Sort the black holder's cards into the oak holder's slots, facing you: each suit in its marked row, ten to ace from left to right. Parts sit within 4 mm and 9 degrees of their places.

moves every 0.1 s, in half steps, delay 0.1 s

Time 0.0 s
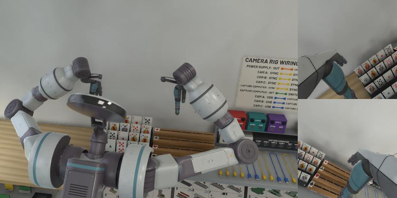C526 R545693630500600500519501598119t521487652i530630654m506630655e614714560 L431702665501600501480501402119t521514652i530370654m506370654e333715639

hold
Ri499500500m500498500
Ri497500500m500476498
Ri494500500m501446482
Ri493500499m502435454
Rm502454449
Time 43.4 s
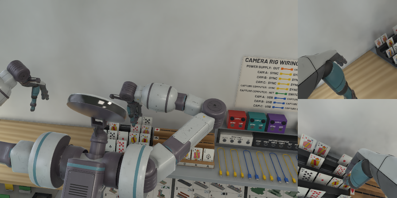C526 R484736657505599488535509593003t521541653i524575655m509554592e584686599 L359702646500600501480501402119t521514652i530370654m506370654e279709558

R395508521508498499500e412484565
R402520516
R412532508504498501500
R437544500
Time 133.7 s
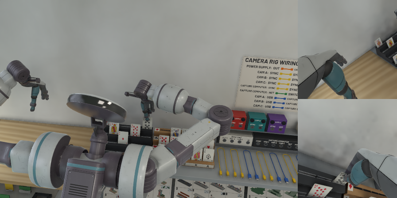C526 R506738677505600493534505594000t521547654i525564655m509554590e592691593 L359702646500600501480501402119t521514652i530370654m506370654e279709557

R506450513
R519450506
R535462497498500501500
R556480485492500503500i500501500m500500499
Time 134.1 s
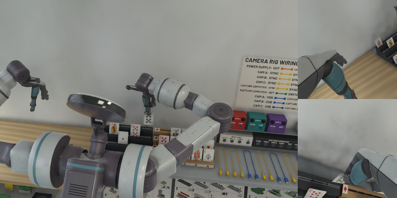C526 R508729679506600493534505594000t521546654i526562654m509554587e591688592 L359702646501600501480501402119t521514652i530370654m506370654e279709557

R573494471488500502500e537502452
R580512462486502503500e544512443
R577524459486502503500e542518444
R565536461488500502500
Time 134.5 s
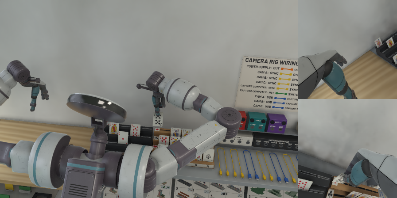C526 R523729673504599485535513593000t521546654i526562654m509554587e599689583 L359702646501600501480501402119t521514652i530370654m506370654e279709557

R550540466
R529540473496500499500
R511536482
R501528491
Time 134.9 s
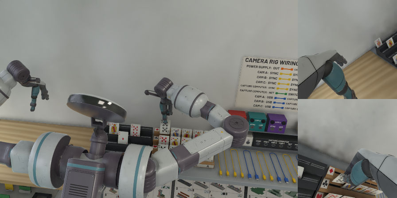C526 R532737666503598480534517592000t521546654i526562654m509554587e605694573 L359702646501600501480501402119t521514652i530370654m506370654e279709557

R499518496
R499508498
hold
hold
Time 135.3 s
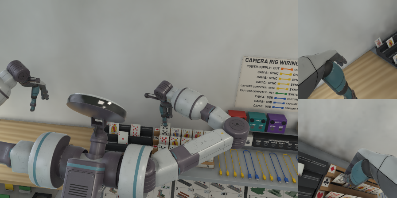C526 R532740665503598480534518592000t521546654i526562654m509554587e606696573 L359702646500600501480501402119t521514652i530370654m506370654e279709557

hold
R501504504494508500500
R502508506487512498500
R499512504489510498500
R500514500
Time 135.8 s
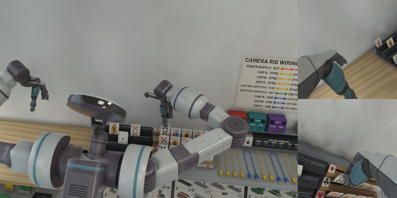C526 R533741665503597476539521590000t521546654i526562654m509554587e605696575 L359702646500600501480501402119t521514652i530370654m506370654e279709557

R500518494
R499520492
R499520492
R498518494e503500495
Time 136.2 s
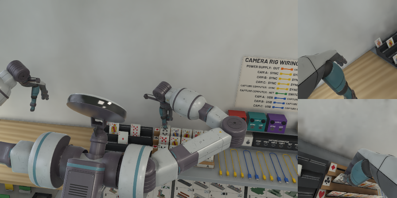C526 R532744664503596473540523588000t521546654i526562654m509554587e605697576 L359702646500600501480501402119t521514652i530370654m506370654e279709557

hold
R500504500
hold
hold
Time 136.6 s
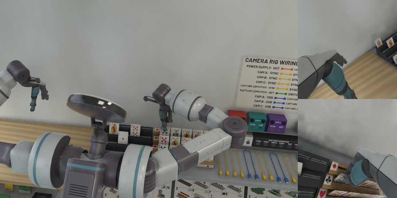C526 R532747664503596474540523589000t521546654i526562654m509554587e605697575 L359702646501600501480501402119t521514652i530370654m506370654e279709558

Rt502505499
R499502498t501502499
Rt500499500
hold
Ri499503501
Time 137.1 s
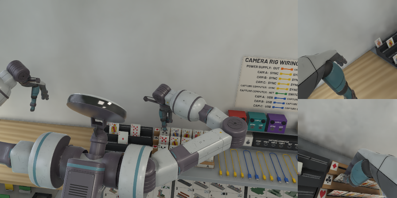C526 R532747663503596474540523589000t520544654i526561654m509554587e605697575 L359702646500600501480501402119t521514652i530370654m506370654e279709558

Rt500500499
R501498502t500498500i499506502
R501494502t501494499i499511501m500500502
R501486504t501494500i499513501m500500504
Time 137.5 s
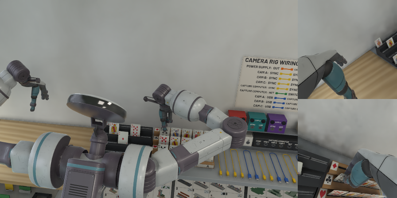C526 R532747663503596473540523588000t520543654i525564655m509554587e605697575 L359702646500600501480501402119t521514652i530370654m506370654e279709558

R498476507t501497500i499509500m500500505
R489460512t501500500
R475450515t500502500
R449450511502498499500t500503500m500500501
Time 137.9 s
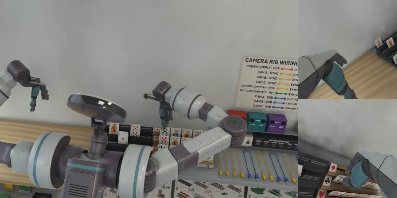C526 R532742665503596474540523589006t521538654i524575656m509554592e604695577 L359702646500600501480501402119t521514652i530370654m506370654e279709558

R422456507506498500500e466470543
R401468502508496499500e458466550
R391482495510496499500
R387494490512496498500
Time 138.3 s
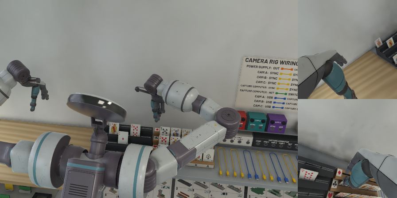C526 R517733667503597477539520590003t521541654i524575656m509554592e597689585 L359702646500600501480501402119t521514652i530370654m506370654e279709557

R389502489513496500500
R390512486513496500500e448484553
R391520482513496500500
R396530480513496500500
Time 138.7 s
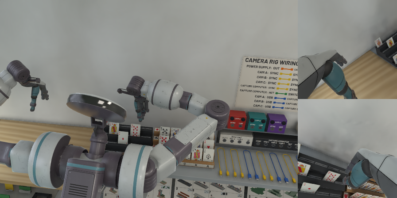C526 R494733664505599486537511592003t521541654i524575656m509554592e586685597 L359702646500600501480501402119t521514652i530370654m506370654e279709557

R406542479508496499500
R429552477504498501500
R453556478503498501500
R477554480
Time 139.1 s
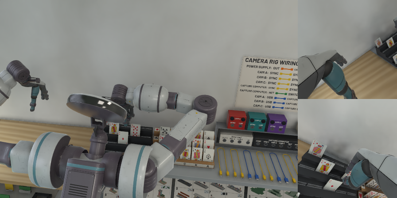C526 R474741660506600493535505594003t521541654i524575656m509554592e574686608 L359702646500600501480501402119t521514652i530370654m506370654e279709557

R490546484
R499532490
R500520494e502504499
R499508498
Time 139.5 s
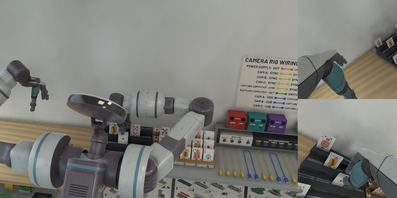C526 R471751657505600493534505594003t521541654i524575656m509554592e573691611 L359702646500600501480501402119t521514652i530370654m506370654e279709557

R500502500
hold
hold
R501504497t500504500i500494500
R501508496t500506500i501493500
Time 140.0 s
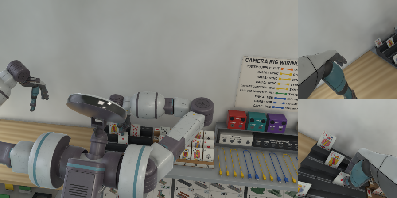C526 R471752656505600493534505594003t521541654i524575656m509554592e573690611 L359702646500600501480501402119t521514652i530370654m506370654e279709557

R501508496i501492499
R499506496t500506499i501493499
Rt500505500
Rt500503499i500497499m500500499
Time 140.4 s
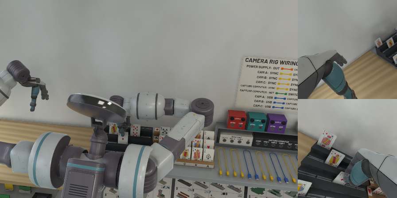C526 R471753656505600493534505594000t521547653i525567655m509554592e573691611 L359702646500600501480501402119t521514652i530370654m506370654e279709557

Rm500500497
R500498500t501504499i501495499m500500496
R501490504
R501478508m500500497
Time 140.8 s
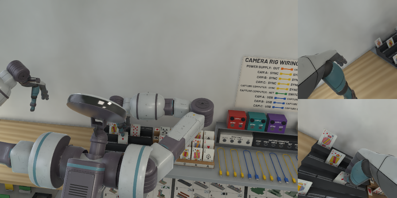C526 R471753655505600493534505594000t521549653i525566655m509554590e573691611 L359702646500600501480501402119t521514652i530370654m506370654e279709557

R503456514
R502436518
R505424521
R510426524
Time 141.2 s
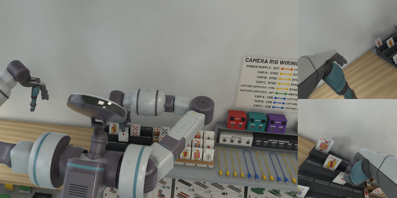C526 R471745658505600493534505594000t521548654i525565655m509554587e573687610 L359702646500600501480501402119t521514652i530370654m506370654e279709557

R532430525
R558440523498500501500e535474461
R585448520e554484446
R601458519496502501500
